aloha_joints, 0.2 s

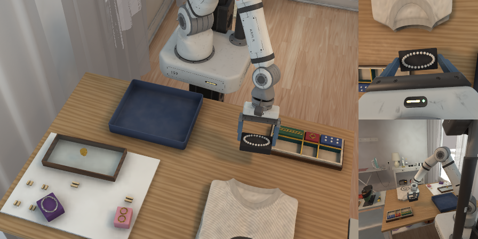R joints -49 25 118 -32 23 68, 436 364 110, 35 9 -93, 17 -99 -3, 102. Torso joints 452. Base. Camera 1380 476 1248, -61 -25 -75, -38 92 0
[-0.856, 0.431, 2.060, -0.558, 0.401, 1.184, 0.93, 0.452, 0.000, 0.000, 0.000]

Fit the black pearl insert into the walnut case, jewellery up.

[-1.010, 0.461, 2.010, -0.625, 0.504, 1.415, 0.87, 0.452, 0.000, 0.000, 0.000]
